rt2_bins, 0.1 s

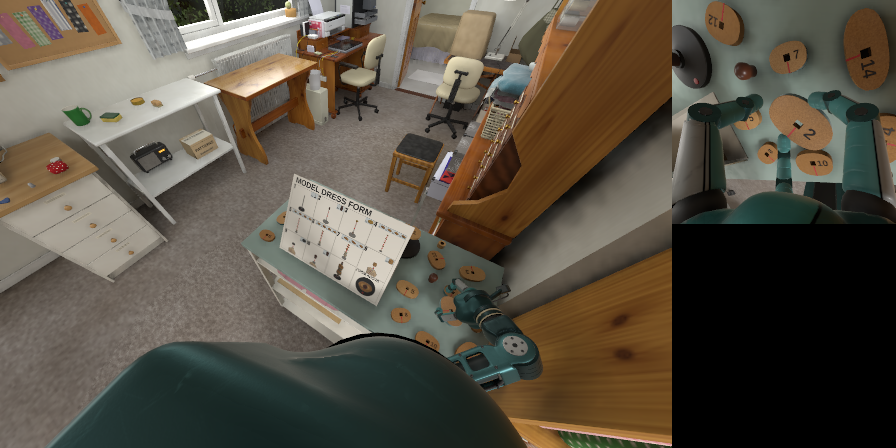R 469 -136 853, 34 24 -91, -76 -50 -42, 62, tips 0 -37 152, 35 20 152, -36 21 152. Base. Head 32 52. Camera 93 40 1532, 52 32 -79, 53 -85 0

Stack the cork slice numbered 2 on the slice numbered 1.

0 140 132 140 134 127 142 173 128 128 128 128 128 128 128 128 128 128 128 128 128 128
